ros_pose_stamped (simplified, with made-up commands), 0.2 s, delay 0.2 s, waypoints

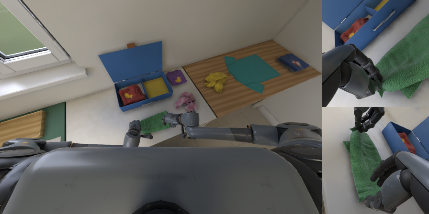R 341 -54 67, 1 1 -100, 44 90 2, 30, tips 17 23 124, 26 70 124, 6 70 124, -15 70 121. L 308 147 57, 0 1 -100, -97 -25 0, 0, tips 17 -41 123, 24 -53 124, 6 -53 125, -13 -47 121. Base. Head 0 63. Camera 113 0 775, 45 0 -89, 0 -100 0
right_pose: {position: {x: 0.3406, y: -0.0544, z: 0.0671}, orientation: {x: 0.228, y: 0.974, z: 0.008, w: 0.003}}
right_gripper: {position: 0.0303}
right_thumb: {thumb_x: 0.0168, thumb_y: 0.0232, thumb_z: 0.1236}
right_index: {index_x: 0.0256, index_y: 0.0701, index_z: 0.1245}
right_middle: {middle_x: 0.0056, middle_y: 0.0699, middle_z: 0.1244}
right_ring: {ring_x: -0.0147, ring_y: 0.0704, ring_z: 0.1208}
left_pose: {position: {x: 0.3083, y: 0.1471, z: 0.0567}, orientation: {x: -0.790, y: 0.614, z: 0.004, w: 0.003}}
left_gripper: {position: 0.0000}
left_thumb: {thumb_x: 0.0165, thumb_y: -0.0408, thumb_z: 0.1226}
left_index: {index_x: 0.0240, index_y: -0.0533, index_z: 0.1241}
left_middle: {middle_x: 0.0056, middle_y: -0.0528, middle_z: 0.1252}
left_ring: {ring_x: -0.0126, ring_y: -0.0473, ring_z: 0.1212}
base: {forward: 0.0000, left: 0.0000, turn_left: 0.000}
head: {pan: -0.002, tilt: 1.099}

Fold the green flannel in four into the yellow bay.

right_pose: {position: {x: 0.3395, y: -0.0542, z: 0.0690}, orientation: {x: 0.077, y: 0.997, z: 0.016, w: -0.002}}
right_gripper: {position: 0.0302}
right_thumb: {thumb_x: 0.0167, thumb_y: 0.0228, thumb_z: 0.1234}
right_index: {index_x: 0.0255, index_y: 0.0709, index_z: 0.1244}
right_middle: {middle_x: 0.0056, middle_y: 0.0707, middle_z: 0.1245}
right_ring: {ring_x: -0.0149, ring_y: 0.0698, ring_z: 0.1207}
left_pose: {position: {x: 0.3084, y: 0.1472, z: 0.0567}, orientation: {x: -0.794, y: 0.608, z: 0.004, w: 0.002}}
left_thumb: {thumb_x: 0.0209, thumb_y: -0.0685, thumb_z: 0.1087}
left_index: {index_x: 0.0231, index_y: -0.0376, index_z: 0.1169}
left_middle: {middle_x: 0.0056, middle_y: -0.0429, middle_z: 0.1201}
left_ring: {ring_x: -0.0131, ring_y: -0.0481, ring_z: 0.1212}
head: {pan: -0.011, tilt: 1.096}
